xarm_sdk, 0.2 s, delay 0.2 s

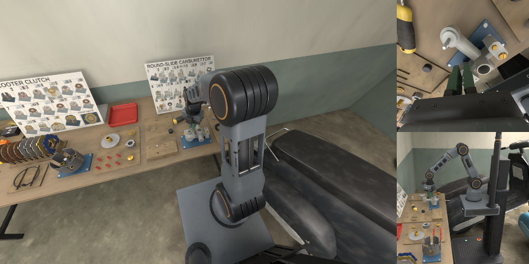R 456 40 95, 0 4 -100, -66 -75 -3, 8. Base. Head -17 54. Camera 11 145 650, 57 -17 -80, -29 -96 0
arm.set_servo_cartesian([456.1, 39.9, 95.4, -178.4, 1.5, -41.3])
arm.set_gripper_position(71)
base.move(0.0, 0.0, 0.0)
head.move(-16.9, 53.5)

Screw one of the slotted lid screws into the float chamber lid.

arm.set_servo_cartesian([456.1, 39.9, 86.6, -178.4, 1.5, -41.3])
arm.set_gripper_position(0)
